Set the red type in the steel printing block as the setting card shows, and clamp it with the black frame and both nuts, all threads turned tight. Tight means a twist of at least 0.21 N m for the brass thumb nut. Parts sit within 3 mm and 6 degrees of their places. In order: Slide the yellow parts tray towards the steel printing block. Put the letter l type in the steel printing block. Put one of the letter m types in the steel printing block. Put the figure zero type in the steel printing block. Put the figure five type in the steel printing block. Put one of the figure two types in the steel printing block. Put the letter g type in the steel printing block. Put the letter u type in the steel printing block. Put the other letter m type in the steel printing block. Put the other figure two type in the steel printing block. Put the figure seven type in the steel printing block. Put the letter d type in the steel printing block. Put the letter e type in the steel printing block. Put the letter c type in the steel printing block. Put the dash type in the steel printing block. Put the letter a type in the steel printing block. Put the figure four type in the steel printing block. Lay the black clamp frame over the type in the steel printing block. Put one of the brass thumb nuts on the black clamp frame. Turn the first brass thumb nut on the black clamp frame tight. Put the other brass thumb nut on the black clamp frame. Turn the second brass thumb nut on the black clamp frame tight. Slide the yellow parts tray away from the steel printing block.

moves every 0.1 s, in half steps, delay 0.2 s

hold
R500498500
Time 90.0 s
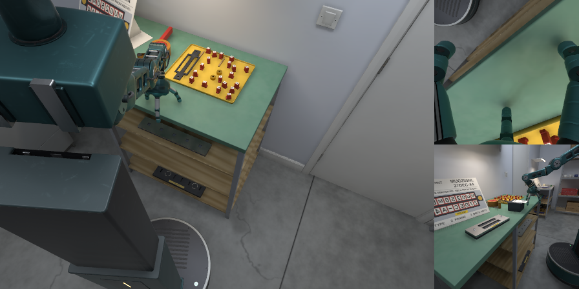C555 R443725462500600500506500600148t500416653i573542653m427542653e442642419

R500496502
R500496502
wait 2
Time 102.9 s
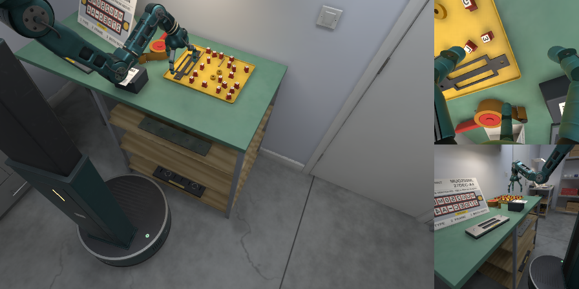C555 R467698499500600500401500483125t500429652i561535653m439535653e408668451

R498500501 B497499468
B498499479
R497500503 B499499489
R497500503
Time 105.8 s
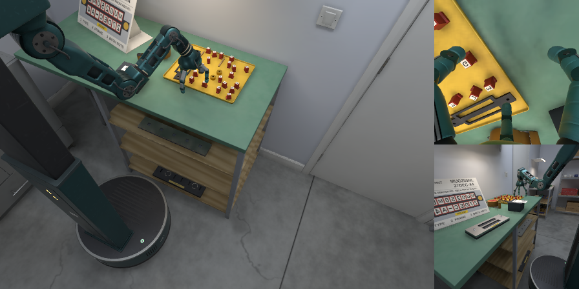C555 R475714489500600500400500492125t500429652i561535653m439535653e413682446

R501540502
R500532500
R499526498
R497518493
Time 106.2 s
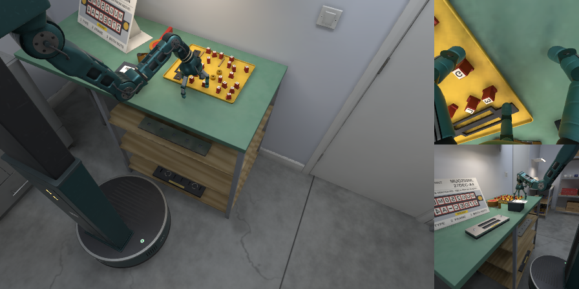C555 R475723490500600500400500492125t500429652i561535653m439535653e411683445

R491510484
R489504479
R487502473
R481500458
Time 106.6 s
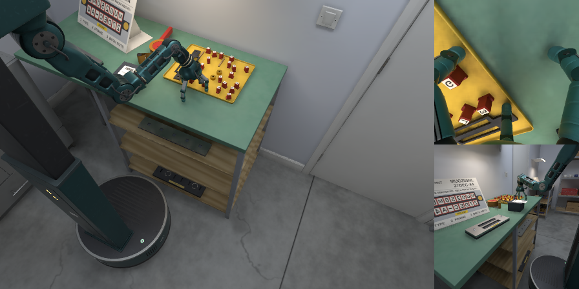C555 R474726488500600500400500492125t500429652i561535653m439535653e409685442

R474500446t500501500
R467500434m501499499
R464500426
R463500424
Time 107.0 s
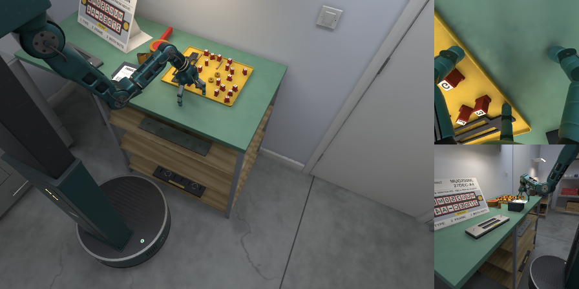C555 R470726479501600500400501492126t500428652i561535653m438536653e403689434

R465500426t500502500
R465500426
R464498426m501500501
R464498428t500502501
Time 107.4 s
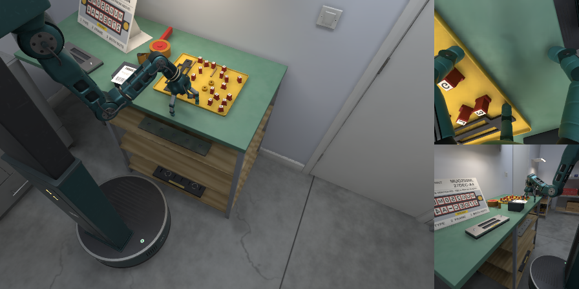C555 R462726463501600500400501492126t500428652i561535653m439535652e393693424

R468500433t500502501
R473500444
R478500457t500503500
R488500475
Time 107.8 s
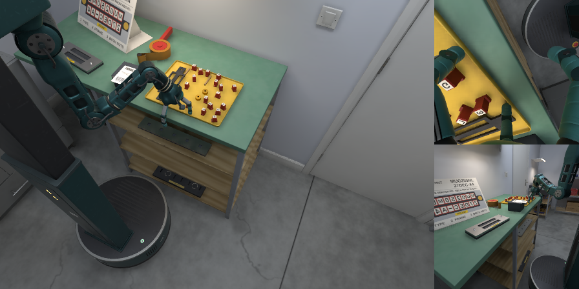C555 R455726449501600500400501492126t500428653i561535653m438536652e384694417

Rm502499500
hold
hold
R499486498t500506500i496498499m505497500
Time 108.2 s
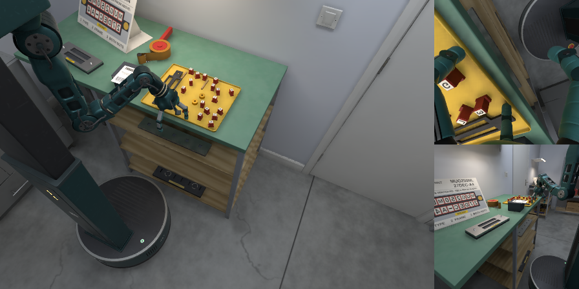C555 R453726445500600500400500492126t500429652i561535653m438536652e382694416

R501468502501502502500t500511500i491495499m510494500
R501446502505508502500t500511500i490494500m511494500
R503436503512516502500t500507500i489494500m511494500
R503452503526540505500t500504500i489494500m511494500
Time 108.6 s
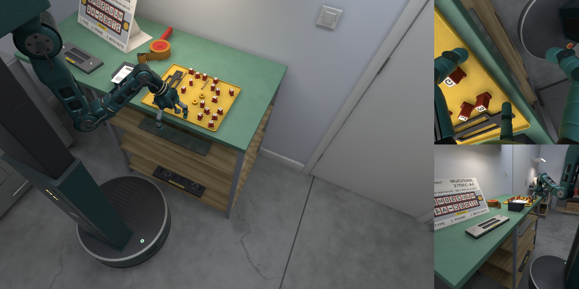C555 R453721445500600501400500493110t500438652i555532652m445532652e385694417

R504474505540566508500t500504500i489494500m511494500
R507482506549576508500t500506500i489494500m511494500
R506482509549576508500t500508500i490494500m510494500
R507480512549576510500t500509500i490494500m510494500
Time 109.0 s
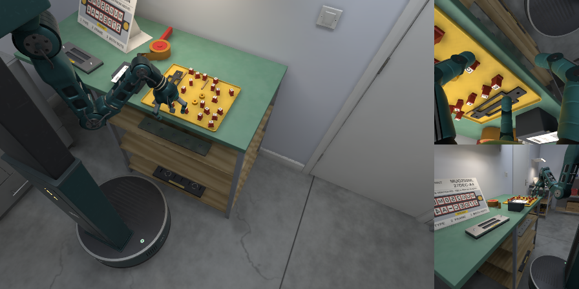C555 R454711447502596529407491536082t500445652i541524652m460523652e387694418

R508480514550576512500t500511500i490494500m510494500
R509480516551576514500t500512500i490494500m510494500
R509480518551574514500t500512500i490494500m510494500
R511478517552574516500t500512500i491495500m505497500
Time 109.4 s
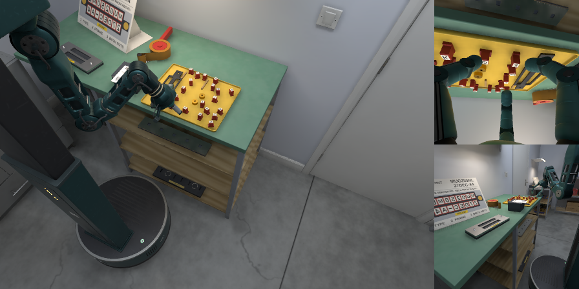C555 R457706451520579557442462572055t500459652i528516652m472516652e384694416

R511478517553574519500t500512500i496498500m504498500
R509480518554572521500t500506500m501499500
R510482520552570522500t500507497i488493495m513492495
R509484518551570525500t500502500i498499500m502499500
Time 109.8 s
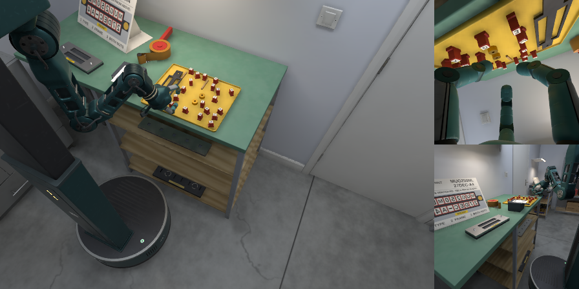C555 R459702454543561567485432572036t500472652i521512652m478513652e380694415

R507488517550568527500t500502499i498499499m502499499
R504494516550566532500t500510497i491495495m509495495
R503498514548564532500t500502501i503502501m498501501
R503504512545564536500t500502500i497498500m503498500
